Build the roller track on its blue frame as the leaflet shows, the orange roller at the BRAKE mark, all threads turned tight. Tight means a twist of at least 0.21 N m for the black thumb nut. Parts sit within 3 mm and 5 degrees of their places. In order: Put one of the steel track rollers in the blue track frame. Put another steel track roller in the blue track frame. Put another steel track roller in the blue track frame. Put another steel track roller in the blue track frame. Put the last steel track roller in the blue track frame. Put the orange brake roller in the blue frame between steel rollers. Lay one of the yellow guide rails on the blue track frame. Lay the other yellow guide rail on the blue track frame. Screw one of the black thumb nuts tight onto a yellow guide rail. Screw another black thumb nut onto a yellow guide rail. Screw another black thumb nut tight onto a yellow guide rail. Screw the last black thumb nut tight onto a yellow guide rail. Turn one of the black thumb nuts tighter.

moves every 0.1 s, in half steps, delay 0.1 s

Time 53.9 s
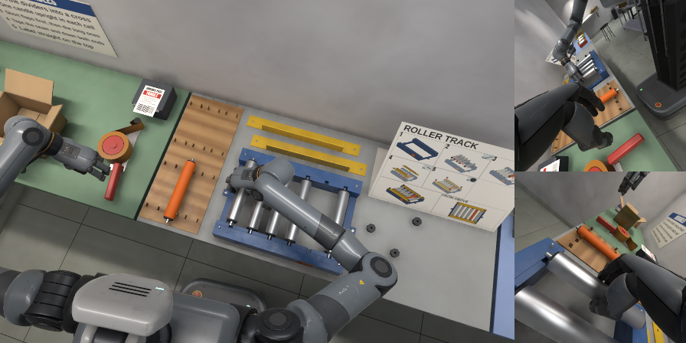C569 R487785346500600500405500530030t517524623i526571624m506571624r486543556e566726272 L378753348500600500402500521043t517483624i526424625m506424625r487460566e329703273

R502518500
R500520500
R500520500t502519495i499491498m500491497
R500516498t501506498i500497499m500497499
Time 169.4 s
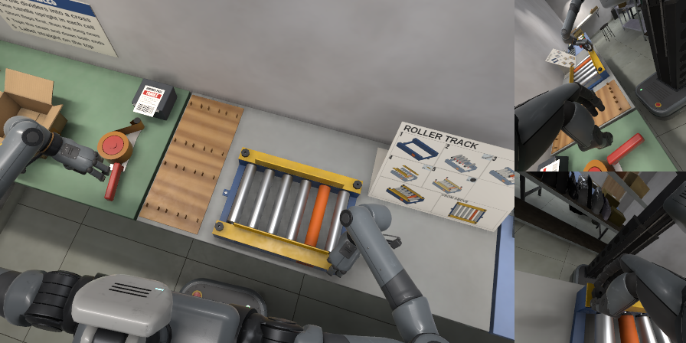C569 R561783287501600499430500428019t517528623i525564625m506565625r486543556e581700229 L378753347500600500402500521043t517483624i526424625m506424625r487460566e329704273

R502498500500538500500
R502494500
Rt501511497
Rt501510497i500495498
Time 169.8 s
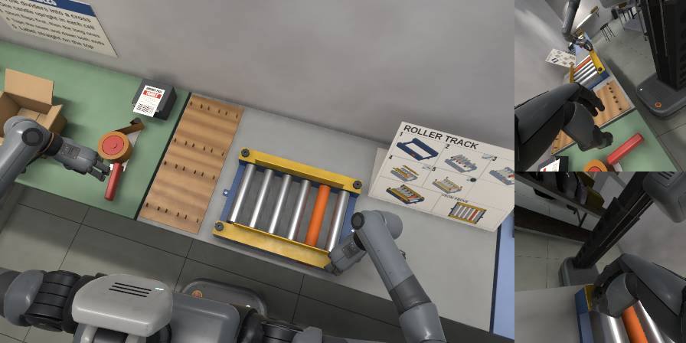C569 R561783287501600499416500446020t516528623i525564625m506566625r486543556e581695227 L378753348500600500402500521043t517483624i526424625m506424625r487460566e329704273

Rt501509498m500494498
hold
Rt502511497i500494498m500493497
R502494500t502512497i500493498
L502500500
R500494500t502513497m500492497
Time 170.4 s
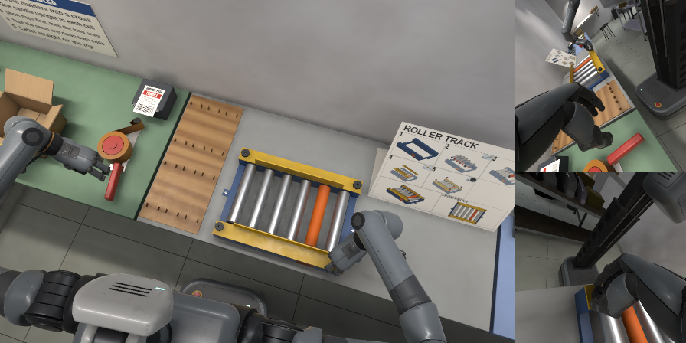C569 R561782287501600499416500446020t516528623i525564625m506566625r486543556e581694227 L378753348500600500402500521043t517483624i526424625m506424625r487460566e329704273

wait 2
Rt501506498i500496499m500496498
Rt500500499i500499500m500499500
Rt500499500i500501500m500501500
Rt500498500i500502500m500502500
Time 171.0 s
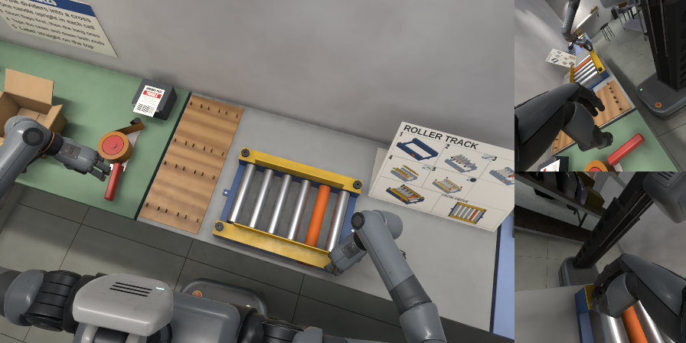C569 R561782287501600499416501446021t516528623i525565625m506567625r486543556e581694227 L379753348500600500402500521043t517483624i526424625m506424625r487460566e329704273

Rt500498500i500502499m500502499
Rt500497500i500503500m500502500 L498500500
R500500500t500496500i500505500m500503500r500499504
Rt501497500r500499505
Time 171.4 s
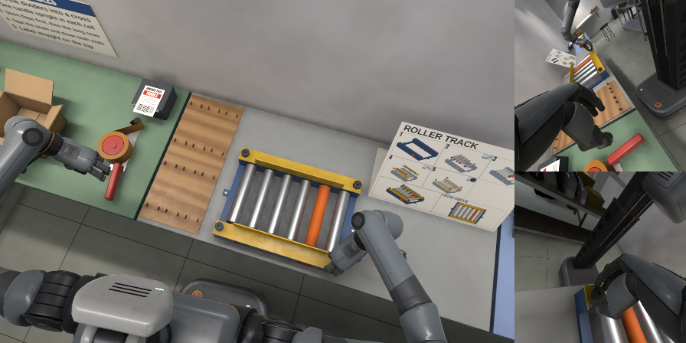C569 R561782287501600500416501446026t516525623i525567624m506569625r486543556e581694227 L378753348500600500402500521043t517483624i526424625m506424625r487460566e329704273

Rr500500506
Rr500499506
R496500489
R487500466500496502500r500498504
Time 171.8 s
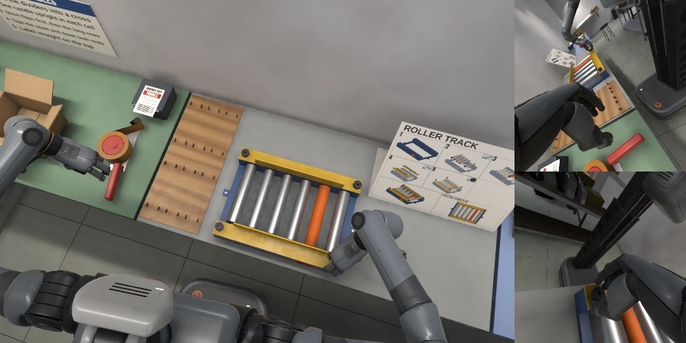C569 R561782287501600499416501446032t517522623i526571625m506571625r487542563e581694227 L378753348500600500402500521043t517483624i526424625m506424625r487460566e329704273

R479500455500494502500r500499502
R472500461500494502500
R464500481t500505500
R458500504500494500500t499507500
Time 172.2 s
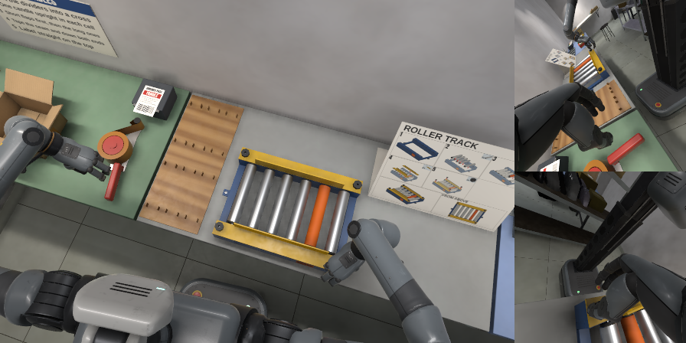C569 R558782280501600500418500443037t518517624i526571625m506571625r487540566e580685225 L378753348500600500402500521043t517483624i526424625m506424625r487460566e329704273

R464500523500494500500t497507499
R477500541500494502500t495504499
R498500543500494502500t495499500
R517502535500492500500t496496501
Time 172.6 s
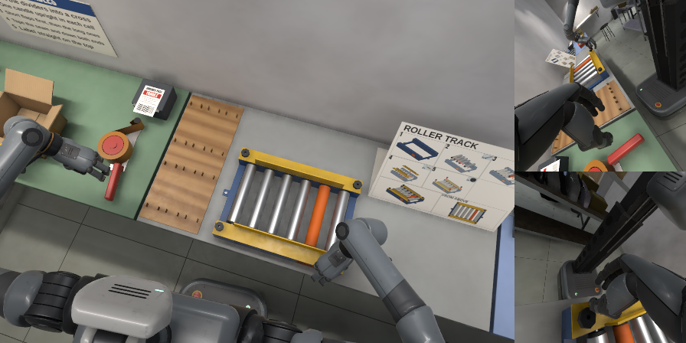C569 R551782283500600500420500440027t519528623i526571625m506571625r487540566e580692226 L378753347500600500402500521043t517483624i526424625m506424625r487460566e329704273

R532502516500494500500t499495501
R540502494500494500500t500494501
R536500475t502495501
R527500458500496498500t505497500 L502498500
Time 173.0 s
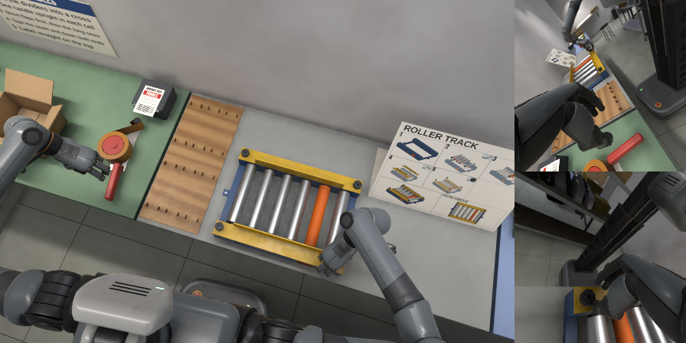C569 R556782288500600500423500436031t512523623i526571625m506571625r487540566e581697227 L378753348500600500402500521043t517483624i526424625m506424625r487460566e329704273

R509502453500494500500t507502500
R488502458t507507500 L502498498
R469500475498496500500t505509499
R457498498500494500500t502510499
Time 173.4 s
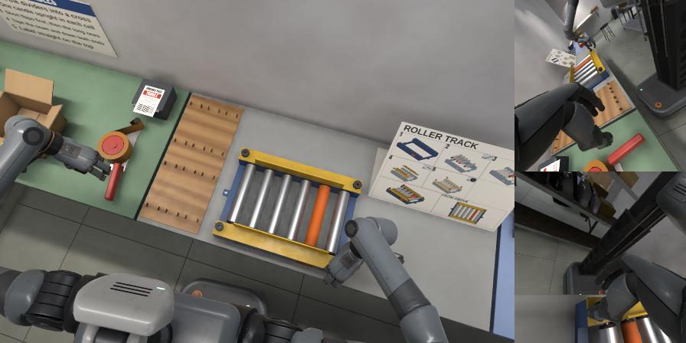C569 R559782280500600500425500434040t517515624i526571625m506571625r487540566e580688225 L379753348500600500402500521043t517483624i526424625m506424625r487460566e329704273

R461498520500492500500t500507499 L498502500
R472500536500492500500t497504500 L498500500
R492502540500494500500t496500500 L500500500
R513502536500494500500t495496501
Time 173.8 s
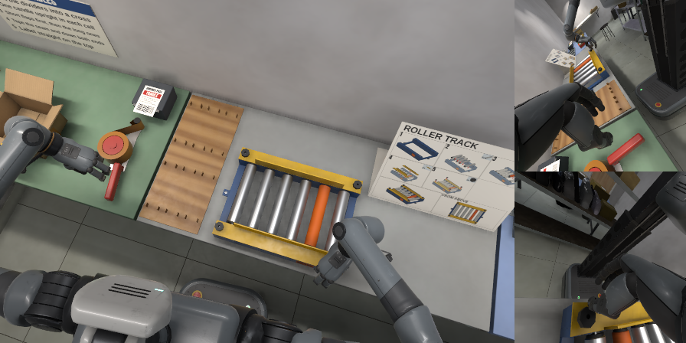C569 R552782282500600500428500430026t521528623i526571625m506571625r487540566e581694226 L378753348500600500402500521043t517483624i526424625m506424625r487460566e329704273

R531502523500494500500t496493501
R542502504500494500500t498490502
R542502484500494500500t500488502
R538502462t504489502 L504498499
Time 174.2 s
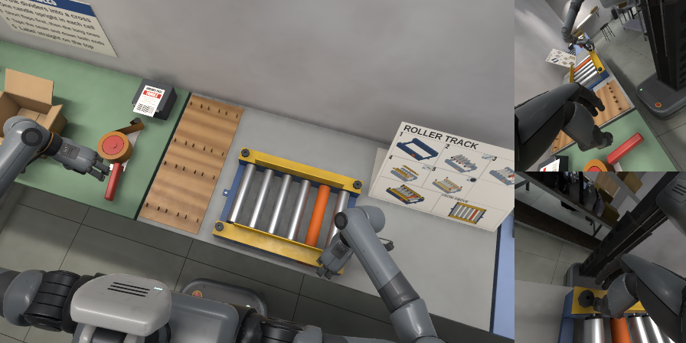C569 R555782287500600500431500427026t512529622i526571625m506571625r487540566e581700228 L378754348500600500402500521043t517483624i526424625m506424625r487460566e329704273

R519504452500496500500t508496501
R495502454500496500500t509503500 L504496497
R474500470500496500500t506508499
R460498493498494500500t503509499
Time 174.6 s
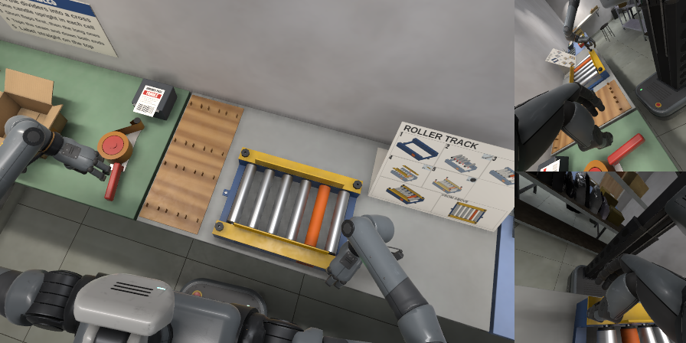C569 R560782279500600501434500425042t517512624i526571625m506571625r487540566e580691225 L379753348500600500402500521043t517483624i526424625m506424625r487460566e329704273

R460498516498494500500t500508499 L496502501
R468500535500494500500 L498502500
R487502539500492500500
R508502539500492500500t494496501
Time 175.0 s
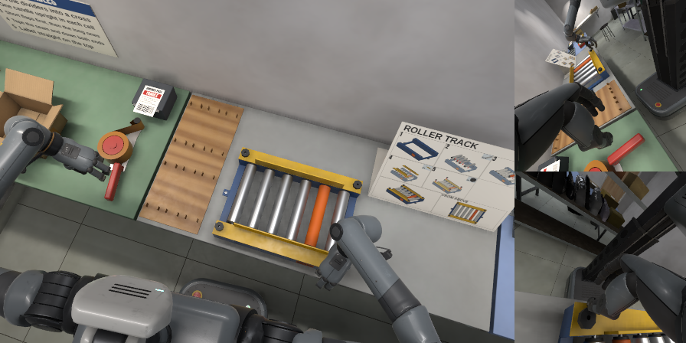C569 R553782280500600499437500423027t522527622i526571625m506571625r487540566e581696226 L378753347500600500402500521043t517483624i526424625m506424625r487460566e329704273

R528502527500494500500t495493502
R543502510502494500500t496490502
R545504489502494500500t499489502
R543504467500496498500t504490502e500456490
